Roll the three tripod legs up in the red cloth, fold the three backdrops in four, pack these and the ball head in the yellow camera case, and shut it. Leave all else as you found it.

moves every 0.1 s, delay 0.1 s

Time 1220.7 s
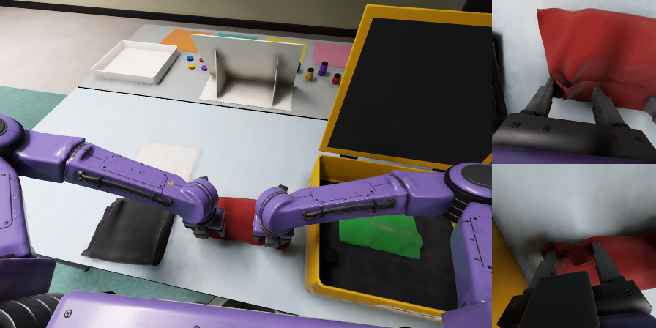C554 R521660296501600504401500512062e602584292 L478660302501600504599500488062e404565303 E506554

R497499482498500500500 L498500482
R497499483 L498499483498500500500
R497499485498500501500 L498499485498500500500
R498499487498501501500 L498499488498499500500
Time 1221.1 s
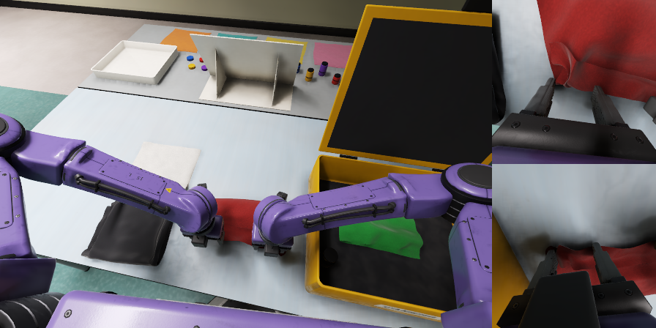C554 R520660291501600502401501512062e601585293 L477660296500600502599500488062e404565303 E506554

R500498491498505500500 L499498492498496500500e497502498
R501497495499510500503 L499497496499491500503
R503494499499514500500 L498494499499487500500
R503491500500518500504e506495498 L497491501500483500500
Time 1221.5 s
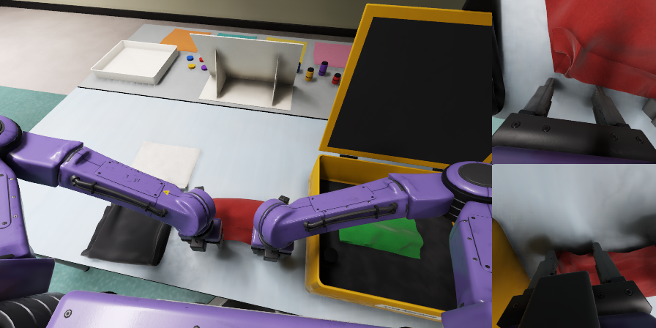C554 R520659288500600500402500518065e601584293 L477659294500600500600500494065e403565302 E506554

R505487502500520500500 L495488503500481500500
R506484503500521500500 L494485504500481500500
R507481505500521500500 L493482506500480500500
R508478506500521500503 L492479508500481500504e487490487
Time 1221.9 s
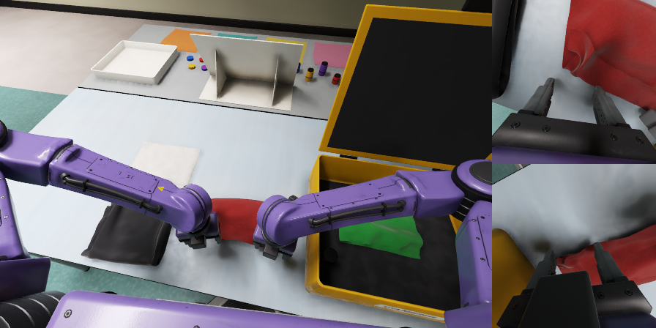C554 R521655289500600500408500540066e602582292 L475656295500600500599500515065e401563301 E506554

R509475508500521500500 L491477510500481500500e485489485
R511473510500521500500 L491476512500481500500e484489484
R511473511500519500500 L491476513500482501500e487489486
R510475511500517500500 L492477514500484501500e488490487
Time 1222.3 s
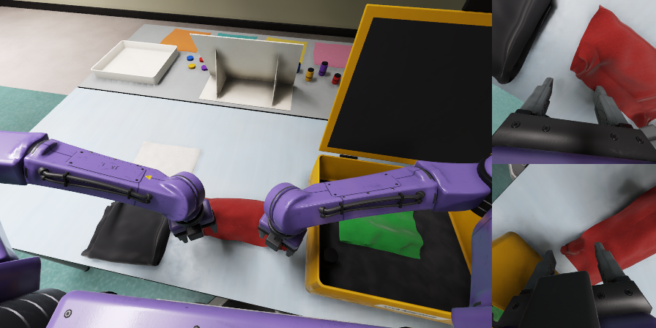C554 R524647291500600500420500560069e606575291 L472648298500600500593500536069e396559296 E506554

R508481510500513500500 L493482512500488501500e492492490
R506487508500509499500 L495487509500492500500
L497493505500495500500
hold
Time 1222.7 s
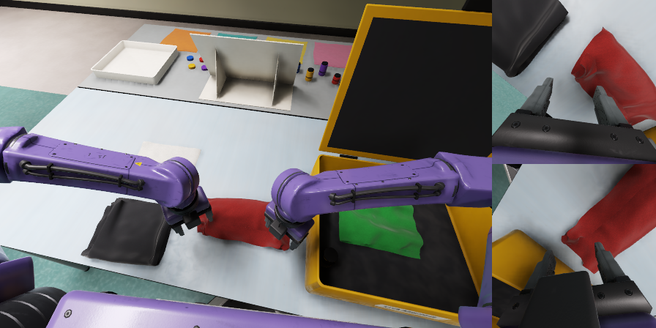C554 R527641294500600500429500571069e609570288 L470643301500600500588500547069e393556292 E506554

R500499500500501500500
hold
hold
hold
R500499501500498500500
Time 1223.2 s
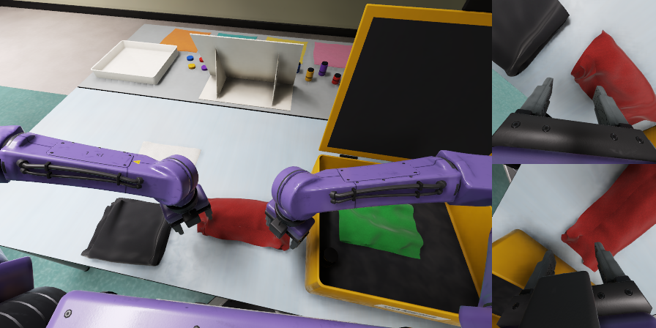C554 R527641295500600500431500572069e609569288 L470642302500600500587500549069e393556292 E506554

R501498501500495500500 L500499501500499500500
R501497503499491500500 L500498503500496500500
R501496504499487499503 L499497505500494500503
R501495505499482499500e502502500 L499496506500492500500
